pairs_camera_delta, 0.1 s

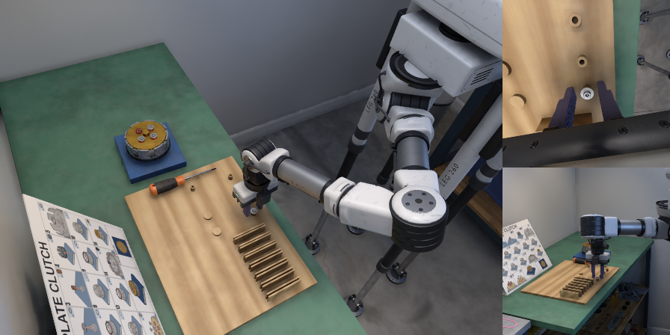R 5 111 1060, -7 62 78, 83 -41 39, 32. Base. Camera 933, 7 -62 -78

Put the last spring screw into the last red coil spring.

position x=+0 y=+0 z=+0 grip=-31 | base forward=+0 left=+0 turn_left=+0.0
